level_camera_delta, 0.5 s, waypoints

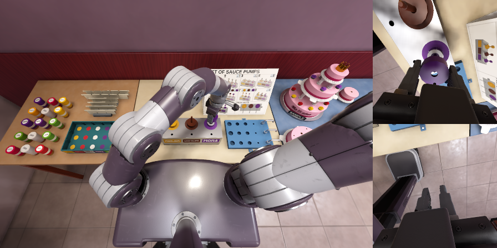R 412 563 133, 0 100 0, 100 0 0, 21. L 138 684 409, 0 100 -1, 54 0 84, 54. Base. Head 0 62. Camera 881, 0 88 47, 100 0 0

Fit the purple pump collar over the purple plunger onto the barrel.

R500500500 L499518500500500500496
